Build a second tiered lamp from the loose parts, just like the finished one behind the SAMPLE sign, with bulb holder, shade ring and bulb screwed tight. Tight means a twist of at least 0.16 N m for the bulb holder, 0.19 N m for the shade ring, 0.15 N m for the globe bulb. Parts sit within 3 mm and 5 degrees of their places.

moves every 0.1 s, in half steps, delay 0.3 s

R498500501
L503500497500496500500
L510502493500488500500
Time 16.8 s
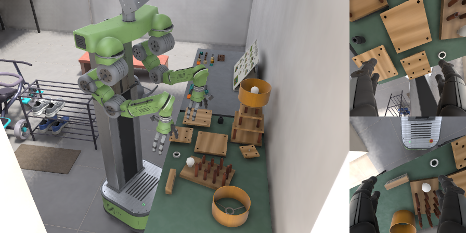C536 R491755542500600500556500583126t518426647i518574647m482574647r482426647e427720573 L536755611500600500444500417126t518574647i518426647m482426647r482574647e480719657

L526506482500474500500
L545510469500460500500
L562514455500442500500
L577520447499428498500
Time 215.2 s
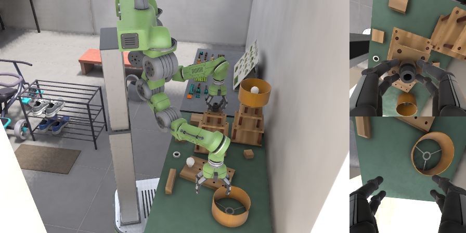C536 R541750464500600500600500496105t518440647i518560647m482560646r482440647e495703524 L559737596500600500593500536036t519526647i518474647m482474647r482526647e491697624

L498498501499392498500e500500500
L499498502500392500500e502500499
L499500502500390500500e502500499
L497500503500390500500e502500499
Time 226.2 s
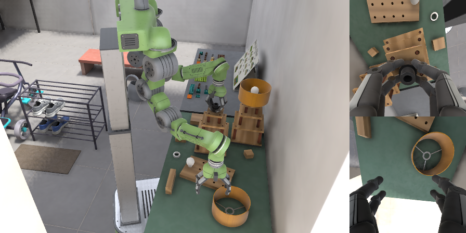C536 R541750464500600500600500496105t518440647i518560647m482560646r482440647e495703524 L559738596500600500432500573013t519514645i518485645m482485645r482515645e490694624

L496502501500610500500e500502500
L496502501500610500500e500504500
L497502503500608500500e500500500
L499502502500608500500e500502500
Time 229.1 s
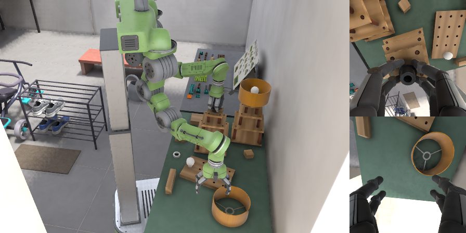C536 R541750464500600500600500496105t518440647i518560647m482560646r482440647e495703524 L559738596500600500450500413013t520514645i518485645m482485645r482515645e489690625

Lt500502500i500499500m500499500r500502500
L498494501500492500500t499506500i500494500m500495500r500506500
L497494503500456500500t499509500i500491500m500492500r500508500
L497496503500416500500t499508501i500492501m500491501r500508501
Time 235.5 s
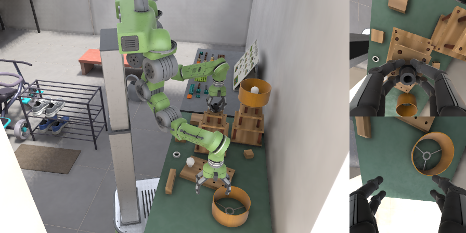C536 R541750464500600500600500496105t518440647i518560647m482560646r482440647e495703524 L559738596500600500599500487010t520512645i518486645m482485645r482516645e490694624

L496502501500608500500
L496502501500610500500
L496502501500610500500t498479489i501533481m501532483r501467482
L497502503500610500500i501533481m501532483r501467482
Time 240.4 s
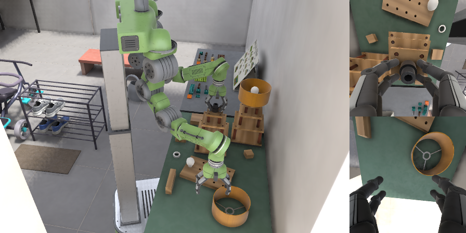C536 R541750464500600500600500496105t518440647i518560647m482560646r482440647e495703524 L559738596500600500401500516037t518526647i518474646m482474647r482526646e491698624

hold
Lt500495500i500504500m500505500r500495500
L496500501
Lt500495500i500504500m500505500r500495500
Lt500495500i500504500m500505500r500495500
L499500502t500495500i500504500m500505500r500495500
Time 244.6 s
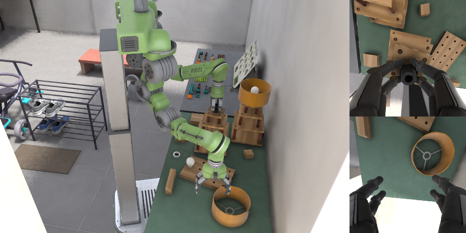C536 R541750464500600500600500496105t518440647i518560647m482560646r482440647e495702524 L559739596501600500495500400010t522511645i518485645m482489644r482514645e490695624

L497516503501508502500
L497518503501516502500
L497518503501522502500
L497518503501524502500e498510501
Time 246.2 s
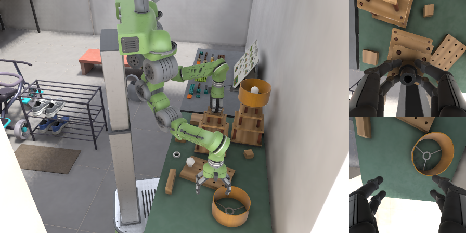C536 R541750464500600500600500496105t518440647i518560647m482560646r482440647e495702524 L559739596500600501504501400037t519527646i518474646m482475646r482526646e490696624

L497488503m500502500r500498500
L499476502i500501500
L498464501t500499500
Re500498500 L498456501e508484498
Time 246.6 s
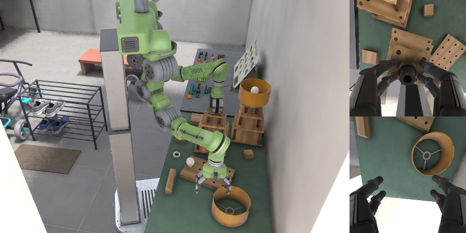C536 R541750464500600500600500496105t518440647i518560647m482560646r482440647e495702524 L559738596500600500504500400043t518530646i518471647m482470647r482530647e490696624

L501454504e510482497
Re500502500 L510458506500498500500e517480495
L526472511500488500500e527484494
Re500502500 L545488520500478500500e540496495
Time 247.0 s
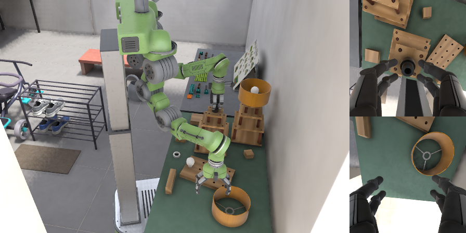C536 R541750464500600500600500496105t518440647i518560647m482560646r482440647e495702524 L560729596500600500504500400042t518529646i518471647m482471647r482529647e491692624

L557504532500464500500
L558516542500452500500e541506505
L542526567499440498500e519508517
Re500498500 L518530593499430498500e498516530
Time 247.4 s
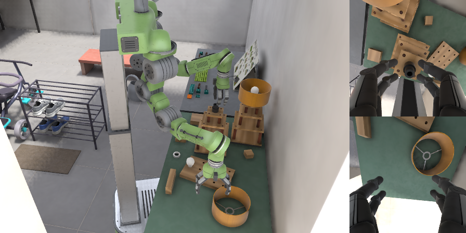C536 R541750464500600500600500496105t518440647i518560647m482560646r482440647e495702524 L568727600500600500519501402042t518529646i518471647m482471647r482529647e499690623

Re500496500 L493530616499420498500e478524539
L478528627499416498500
L467530632502412499500e463524538
Re500498500 L462530629502412499500e464522533
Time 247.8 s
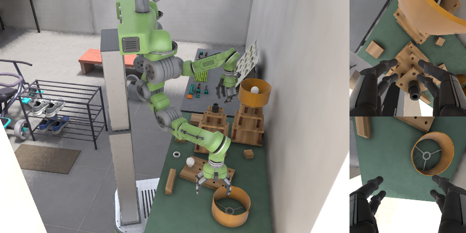C536 R542750464500600500600500496105t518440647i518560647m482560646r482440647e495702524 L573733617499600500563500422042t518529646i518471647m482471647r482529647e500693628

L459526628502412499500
L455526627502412501500
L448526625501410502500
L444526624501410502500
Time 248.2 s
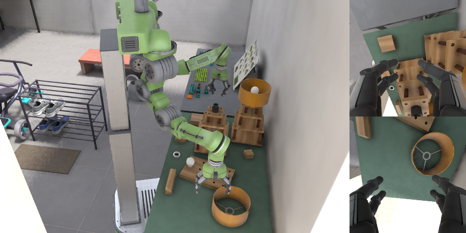C536 R541750464500600500600500496105t518440647i518560647m482560646r482440647e495701524 L566739644500600499597499474042t518529646i518471647m482471647r482529647e493698635

L437524622502410501500
L431522617502412501500
L421522612502412501500
L416520607502412501500
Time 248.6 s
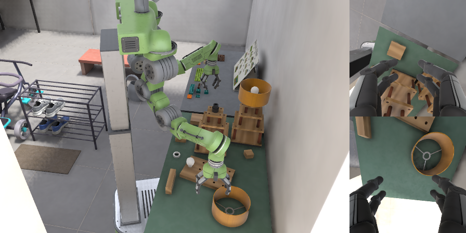C536 R541750464500600500600500496105t518440647i518560647m482560646r482440647e495701524 L555744669500600499593500537042t518529646i518471647m482471647r482529647e488703640

L407520599502412501500
L399518593502412501500
L390516583502410501500
L386512574502412501500
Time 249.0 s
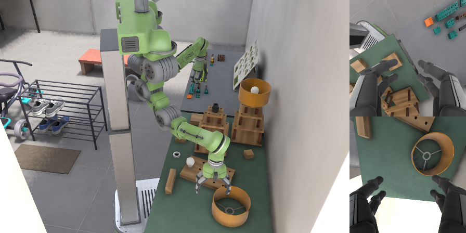C536 R541750464500600500600500496105t518440647i518560647m482560646r482440647e495701524 L539748692500600499553501585042t518529646i518471647m482471647r482529647e483708644

Re501510498 L384512566501414502500e475502501
L389510563501418502500
L405508552501430502500
L423508543501444502500
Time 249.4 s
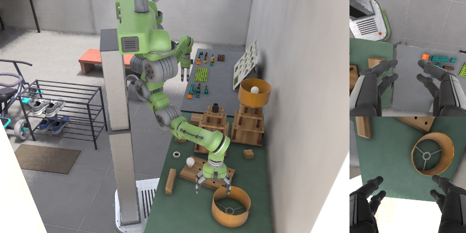C536 R541750464500600500600500496105t518440647i518560647m482560646r482440647e495702524 L516751707501600500492501600042t518529646i518471647m482471647r482529647e477711645

L446506530501462502500
L468502517502476501500
L485500506502488501500
hold
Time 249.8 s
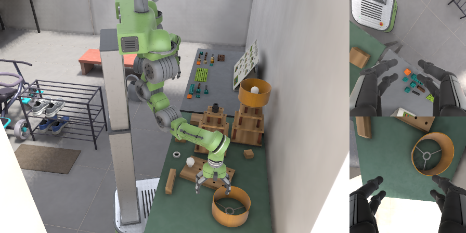C536 R541750464500600500600500496105t518440647i518560647m482560646r482440647e495703524 L499753716501600499452501588042t518529646i518471647m482471647r482529647e475712647

hold
hold
L498500501
hold
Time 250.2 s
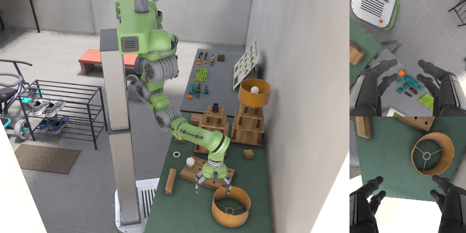C536 R541750464500600500600500496105t518440647i518560647m482560646r482440647e495703524 L498753717500600500447500585042t518529646i518471647m482471647r482529647e475713647

B494497500
B482493500
B469488500
B457484500
B448481501
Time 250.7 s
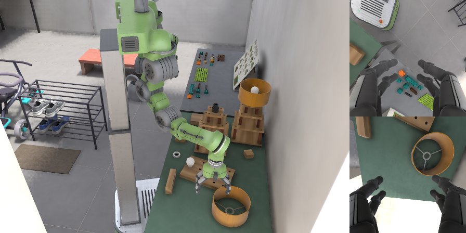C536 R541750464500600500600500496105t518440647i518560647m482560646r482440647e492703522 L497754717500600500447500585042t518529646i518471647m482471647r482529647e472713646

B442479501
B440477501
B440477500
B443479500
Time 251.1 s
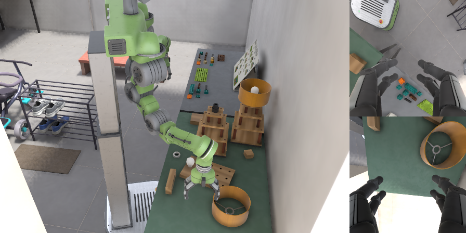C536 R523750454500600500600500496105t518440647i518560647m482560646r482440647e474703512 L479753707500600500447500585042t518529646i518471647m482471647r482529647e453712635

B449481501
B459484501
B470489500
B482494500
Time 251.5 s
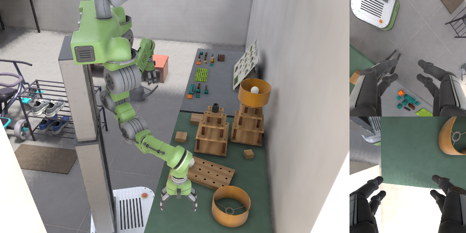C536 R500750440500600500600500496105t518440647i518560647m482560646r482440647e452703499 L456753693500600500447500585042t518529646i518471647m482471647r482529647e431713622

hold
hold
hold
hold
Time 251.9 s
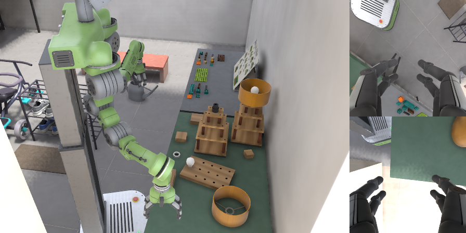C536 R489750434501600500600499496105t518440647i518560647m482560646r482440647e444703494 L445753687501600501447500585042t518529646i518471647m482471647r482529647e423713618

hold
hold
hold
hold
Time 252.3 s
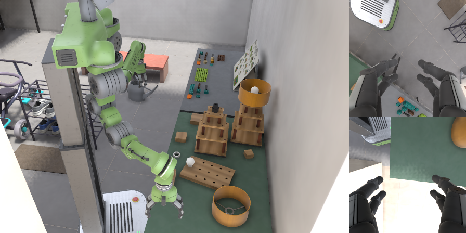C536 R491750435500600500600500496105t518440647i518560647m482560646r482440647e444703494 L447753688500600500447500585042t518529646i518471647m482471647r482529647e424713618

hold
R505502503500498500500t500498500i500502500m500502500r500498500
R510504506500494500500t500493500i500507500m500508500r500492500
R518506512500488500500t500490500i500513499m500513500r500487499
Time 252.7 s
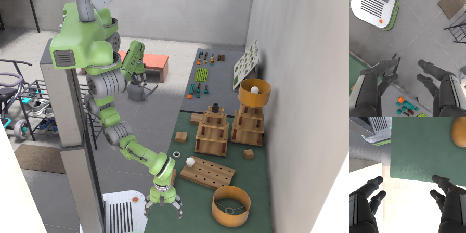C536 R491750435500600500600500496105t518440647i518560647m482560646r482440647e444703494 L446753688500600500447500585042t518529646i518471647m482471647r482529647e423713618

R527510515500482500500t500484497i500516497m500516497r500484497
R539514522500474500500t500483494i500517494m500516494r500484494
R551518527500468500500t500483491i500517490m500517490r500483490
R562522535499462498500t500483488i500518488m500519488r500482488
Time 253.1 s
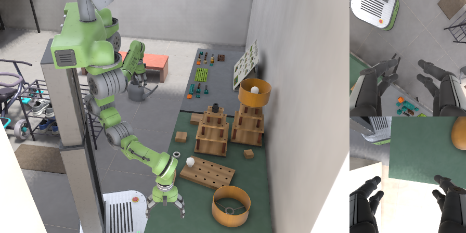C536 R494751436500600500600500502124t518431647i518570647m482571646r482430647e445703494 L446753688500600500447500585042t518529646i518471647m482471647r482529647e423713618

R569524539499456498500t500483487i500520487m500520487r500480487
R575526543501452498500t500487490i500514491
R577528543500450500500t500494494
R579528544499450498500
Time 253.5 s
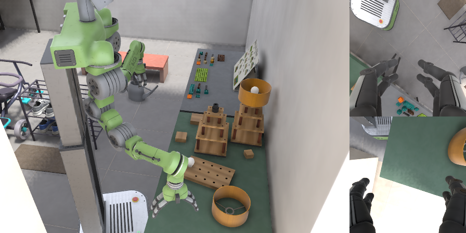C536 R507756444500600500595500530126t518405633i518595634m482595633r482405634e450705493 L446753688500600500447500585042t518529646i518471647m482471647r482529647e423713618

R578528542501452498500
R579528544501450498500
R577528545499450498500
R577526543499452498500
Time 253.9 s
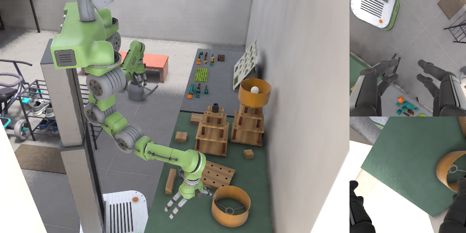C536 R522761452499600500581501558126t518400627i518602629m482601629r482398629e458705492 L446753688500600500447500585042t518529646i518471647m482471647r482529647e423713618

R577526543501452498500e556488499
R578526542501450498500
R579528544501450498500
R577526543501452496500
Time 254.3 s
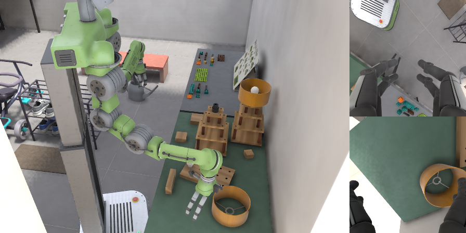C536 R538767461499600500556501583126t518400628i518602629m482601629r482398629e470704491 L446753688500600500447500585042t518529646i518471647m482471647r482529647e423712618

R574526541501454496500
R564522536499458498500
R556518530499464498500
R544514525501472498500
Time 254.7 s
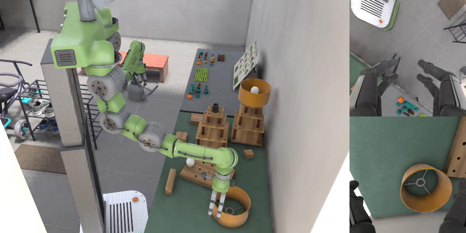C536 R554773470499600500524500597126t518400628i518602629m482601629r482398629e483701492 L446753688500600500447500585042t518529646i518471647m482471647r482529647e423712618

R535510519501478498500
R522506511499484498500
R514504506499490496500
hold
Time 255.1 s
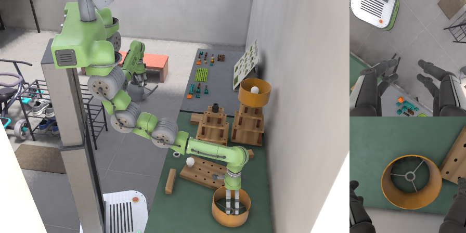C536 R566777476499600500500500600126t518400628i518602629m482601629r482398629e494696493 L446753688500600500447500585042t518529646i518471647m482471647r482529647e423712618

hold
R498498499500500500500
hold
hold
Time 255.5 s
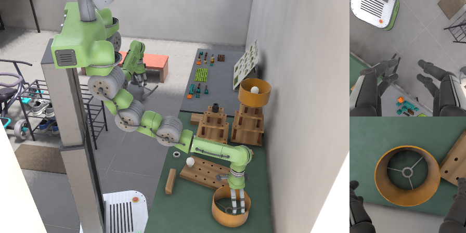C536 R569778478500600500493500600126t518400628i518602629m482601629r482398629e495696493 L446753688500600500447500585042t518529646i518471647m482471647r482529647e423712618

R498512499
R498526499
R498538499
R498544501
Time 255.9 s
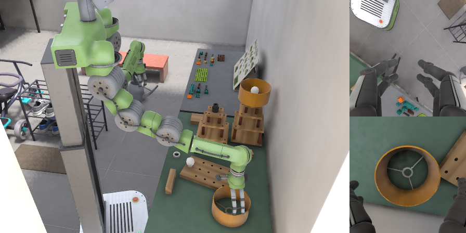C536 R569778477500600500493500600126t518400628i518602629m482601629r482398629e496696493 L446753688500600500447500585042t518529646i518471647m482471647r482529647e423712618

R498538501
R498526501
hold
R498502499
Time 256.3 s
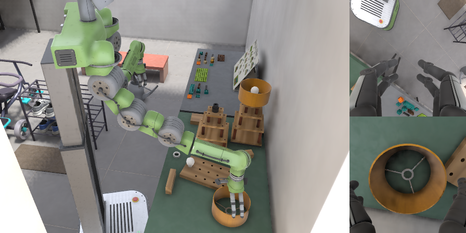C536 R569788477499600500493500600126t518400628i518602629m482601629r482398629e499696492 L446753688500600500447500585042t518529646i518471647m482471647r482529647e423712618

hold
hold
Rt500504503i500497502m500497502r500503502
Rt500506505i500495503m500494503r500506503
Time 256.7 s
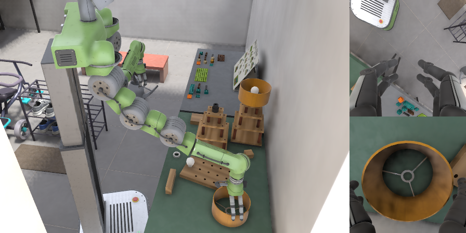C536 R569789477500600500493500600126t518400628i518602629m482601629r482398629e499696492 L446753688500600500447500585042t518529646i518471647m482471647r482529647e423712618

Rt500506506i500495503m500494504r500505503
Ri500495503m500494503r500506503
Rt500504504i500495503m500495504r500506504
Rt500506504i500495503m500495503
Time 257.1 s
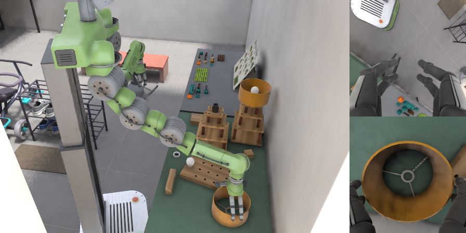C536 R569789477500600500493500600126t518405632i518597632m482595633r482404632e499696492 L446753688500600500447500585042t518529646i518471647m482471647r482529647e423712618

Rt500501501i500495503m500501500r500500501
Rt500505503i500495503m500495503r500505503
Rt500513506i500484509m500482509r500519509
Rt500521510i500471513m500468514r500532513
R496498501t500522509i500467513m500466513r500533512
R496490501t500521509m500466513
R496480501
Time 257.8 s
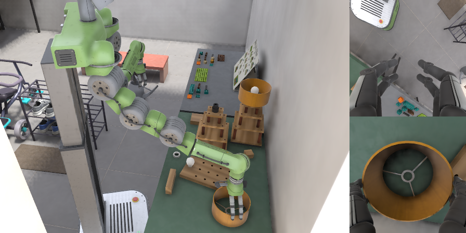C536 R569789477500600500493500600126t519410636i518592635m482592635r482409636e499696492 L446753688500600500447500585042t518529646i518471647m482471647r482529647e423712618

R500468500
R499462502m500467513
R498450507
R498436515
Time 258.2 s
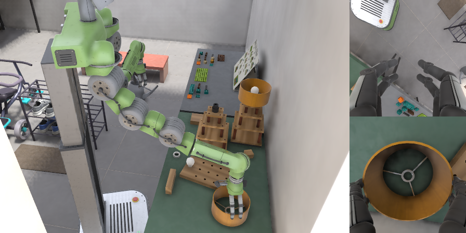C536 R569787477500600500493500600126t519411636i518591635m482591635r482410636e497697493 L446753688500600500447500585042t518529646i518471647m482471647r482529647e423712618

R498416536
R497402555
R496400574
R496406588501502502500
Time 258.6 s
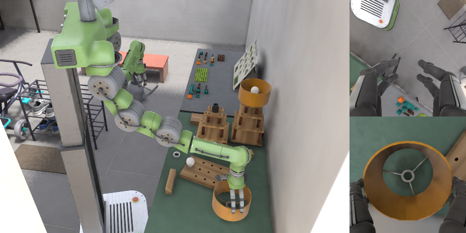C536 R569776480500600500493500600126t519411636i518591635m482591635r482410636e493696495 L446753688500600500447500585042t518529646i518471647m482471647r482529647e423712618

R497416601
R498422604
R499426606
R499426606
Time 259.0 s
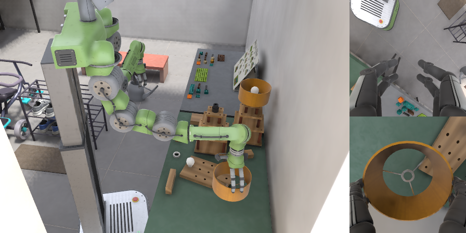C536 R568756496501600499494501600126t519411636i518591635m482591635r482410636e491693503 L446753688500600500447500585042t518529646i518471647m482471647r482529647e423712618

R497426609
R497428609
R498428611t499521509m500466513r500530512
R497428609
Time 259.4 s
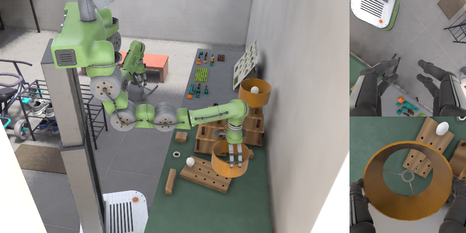C536 R568741518500600499494501600126t519411636i518591635m482591635r482410636e492687512 L446753688500600500447500585042t518529646i518471647m482471647r482529647e423712618

R499430608
R497432609
R494436610e516432556 Le501502502
R490440613502502499500e512432559 Le501504502
